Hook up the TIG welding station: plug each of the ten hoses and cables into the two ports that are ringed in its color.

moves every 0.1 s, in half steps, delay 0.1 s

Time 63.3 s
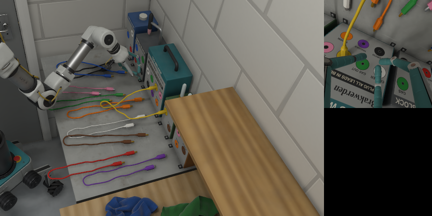C549 R506806569555582516472499596023t500465700i508505700m492505699e408789501

R426498628500516500500
R427508626499516502500
R430522623499516502500
R438552609499516502500
R447578593500516500500
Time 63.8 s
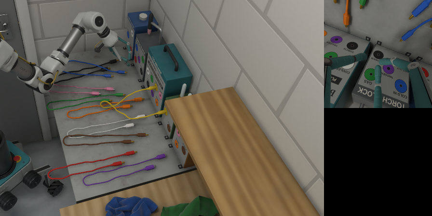C549 R493808594556582509484500599023t500465700i508505700m492505699e402785520

R457600575500516500500
R463606560502514501500
R472596544502512501500
R478576531502508501500
R486544519
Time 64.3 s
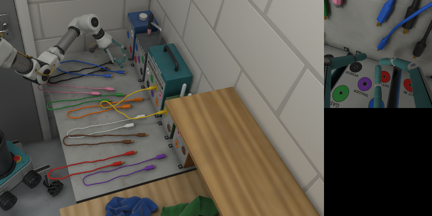C549 R485827607556583503494500600023t500465700i508505700m492505699e397782529

hold
R495506503
R498500501500500500500
hold
R498498499
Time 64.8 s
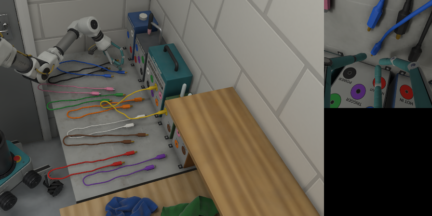C549 R484832609556583503495500600023t500465700i508505700m492505699e396781530

R498500499
R497512497
R497528497500498500500
R497538497
R496542499
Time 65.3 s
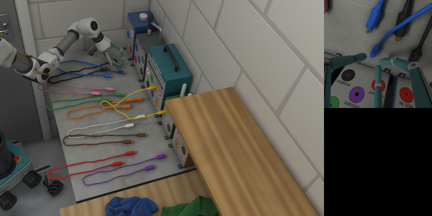C549 R484834609556583503495500600023t500465700i508505700m492505699e396781530

R498540499500498500500
R498534499
R498522499
hold
R496504499
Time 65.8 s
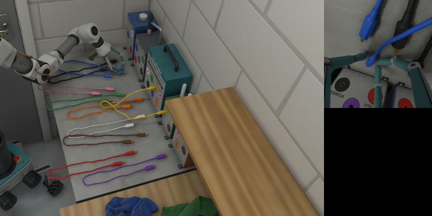C549 R484841609556583503494500600022t500465700i507504700m492505699e396782529

hold
Ri502500500
Ri503500501
Rt500503500i499498501m502499501
R499498496t500505500i498498501m503498500
R500498494t500505500i497497501m504498500
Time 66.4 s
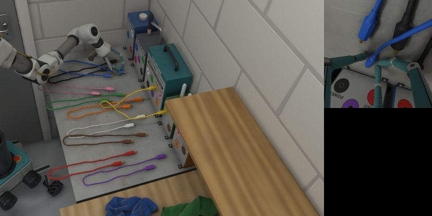C549 R484842609556583504494500600019t500466700i505503699m493504700e396782529

R501498490t500505500i498498500m505497500
R499498489t500505500
Rt500505500
Rt500505500
Rt500501500m505499498
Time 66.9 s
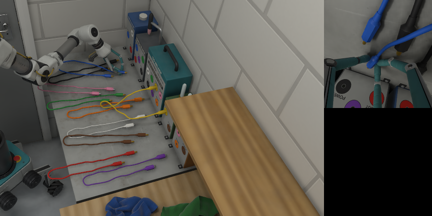C549 R484842607556583504494500600011t500474700i503502700m494502701e396783528

R498496499t500512496i484491492m519490491
R498476499500496500500t500524491i470483483m533482481
R500450500500494500500t500528490i465480479m538479478
R501416504500490500500t500521493i471484483m531483482
R503390511500486500500i471483484
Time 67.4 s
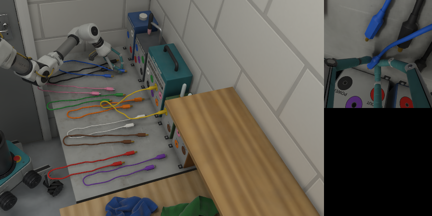C549 R485838607556583505492500600007t500478698i503502699m496502700e396783527

R508374521500482500500
R512372529500476500500
R518388537500468500500
R521408542500462500500
R526436539500466500500
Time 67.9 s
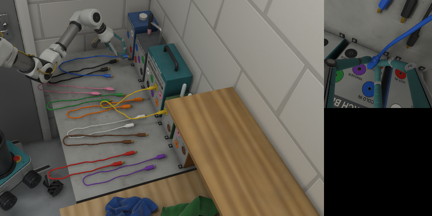C549 R487816613554583513476500597007t500478698i503502699m496502700e399780530

R526458533500476500500
R519476520500486500500
R509486511
hold
hold
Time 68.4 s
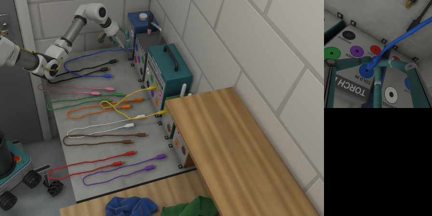C549 R491809619551583520463500593007t500478698i503502699m496502700e405777532

hold
R508494502498494506500
R515492505495492509500
R521492506495492509500
R519496506
R515496507499496504500
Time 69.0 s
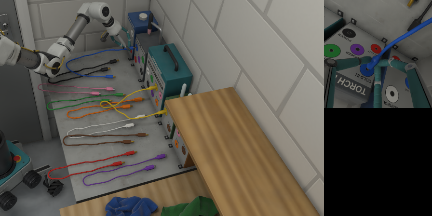C549 R493809619548585521460500592007t500478698i503502699m496502700e408774534

R511496505
hold
hold
Rt500524492i467481481m534481480
Rt500527491i464479478m538479477
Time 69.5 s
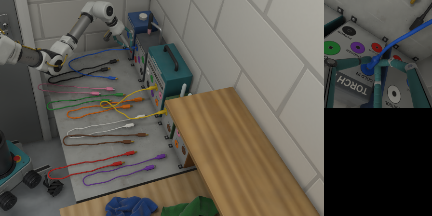C549 R495809620546586521459500591007t500478698i503501699m496502700e410772535

Rt500530489i461477474m541477473
hold
Rt500535485i455474468m547474467
R506494502501500498500t500543480i447470459m554469457
R511494505t500543480i446469457m555468455
R517494507501500496500m556468455
R519494508
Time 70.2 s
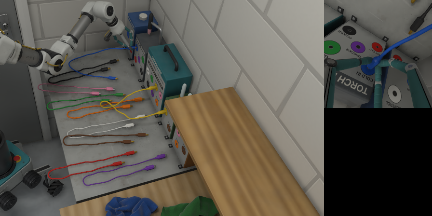C549 R496809620546586521459500591006t500480697i502503699m497502700e410772535

R520494508t500542481
R520492508
Ri446467456
R519492508
hold
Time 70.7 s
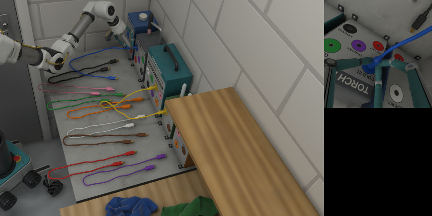C549 R497809621546586520459500591005t500481696i503503699m497503700e412770536

hold
hold
hold
R510494501
R507496498
R509496497
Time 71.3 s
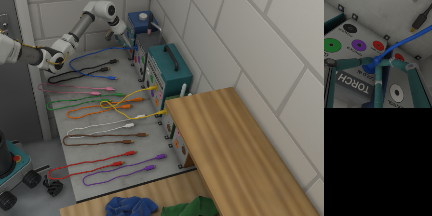C549 R497809621546586520460500591006t500481696i504503699m498503700e412770536

R515496498
R520494502
R524494505
hold
hold
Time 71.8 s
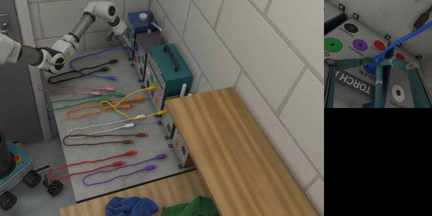C549 R499809621547586520459500591006t500481696i506503700m500504699e412770536

R513492504
hold
hold
hold
R506494502
R499496498
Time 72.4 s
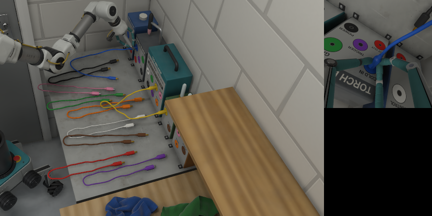C549 R499809621546586520459500591007t500481696i506503700m500504699e413770536

R493496496
R491496495
R491496495
hold
Rt500536485i447469461m548468461
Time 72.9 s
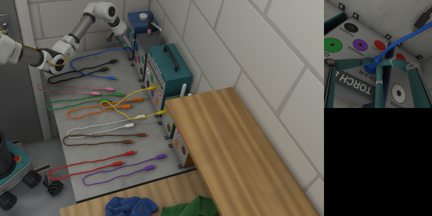C549 R499809621547586521459500591006t500482696i505503700m500504700e412771535

Rt500540481i443467455m553466455
hold
hold
R492496498t500482500i501500499m495499499
Rt500481500i502501500m493500500
Rt500480501
